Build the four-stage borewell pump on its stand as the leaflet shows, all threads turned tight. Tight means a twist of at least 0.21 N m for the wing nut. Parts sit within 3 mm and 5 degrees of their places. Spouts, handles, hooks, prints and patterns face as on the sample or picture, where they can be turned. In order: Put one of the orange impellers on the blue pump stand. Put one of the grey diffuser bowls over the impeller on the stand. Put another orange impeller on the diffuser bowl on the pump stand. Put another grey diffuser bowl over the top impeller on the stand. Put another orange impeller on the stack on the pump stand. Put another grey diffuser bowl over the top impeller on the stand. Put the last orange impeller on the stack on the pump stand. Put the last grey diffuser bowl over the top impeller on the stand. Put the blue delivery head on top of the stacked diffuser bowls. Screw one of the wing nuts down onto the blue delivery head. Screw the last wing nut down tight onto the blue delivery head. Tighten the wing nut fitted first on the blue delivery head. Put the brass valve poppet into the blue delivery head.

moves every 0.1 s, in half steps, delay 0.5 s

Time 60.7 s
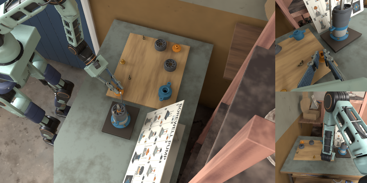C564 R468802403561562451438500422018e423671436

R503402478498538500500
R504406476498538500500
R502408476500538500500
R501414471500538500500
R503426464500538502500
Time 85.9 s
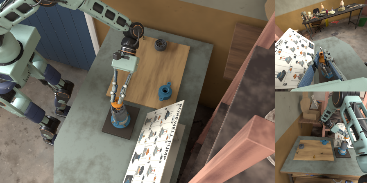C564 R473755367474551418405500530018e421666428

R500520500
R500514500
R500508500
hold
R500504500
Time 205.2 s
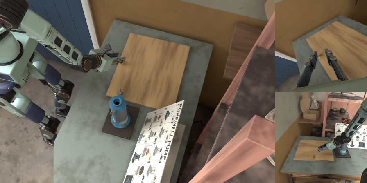C564 R469782436546569556577500436034e401655392

hold
hold
R503508503
R504520507
R509538515
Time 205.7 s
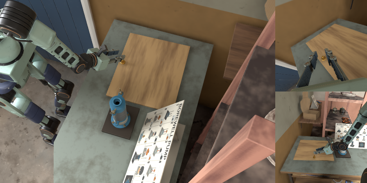C564 R469787442556561555570500429034e405660390

R510550517
R509552513
R506546508
R503532503
R500520502
R500510500
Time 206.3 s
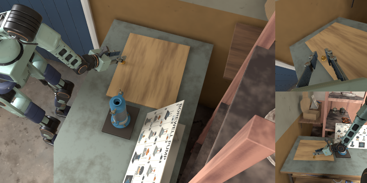C564 R470792444556561556570500429034e409664390

hold
hold
R500498500500500500475
hold
hold
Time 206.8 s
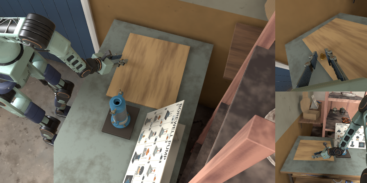C564 R471802446556561556570500429034e416674390

hold
hold
hold
hold
R500500498500500500497
hold
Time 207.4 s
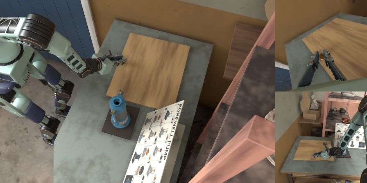C564 R471802446556561556570500429013e416674390

R500500500
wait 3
R500488500
R500470498
R498444491
R496422483500502500500
R492414465e432426491
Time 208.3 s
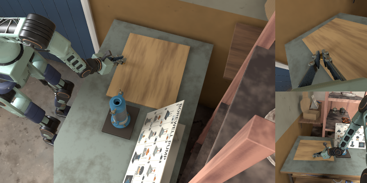C564 R471802446556561556570500429011e416674390

R488416448
R488422433500500500500
R485426426
R486428422
R487430420
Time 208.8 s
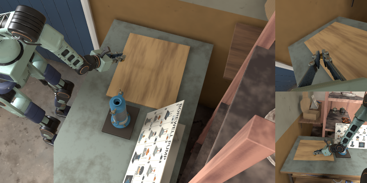C564 R471790443557561555570500428011e409664391

R486432422
R486432422
R484432422500502500500
R485432420
R485436418
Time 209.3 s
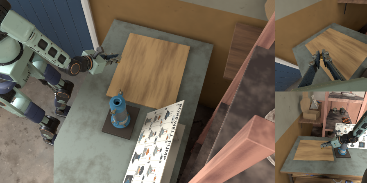C564 R467769426557562554569500428011e389647390

R484448414
R482464405
R481478403
R483492401
R484500405500502498500
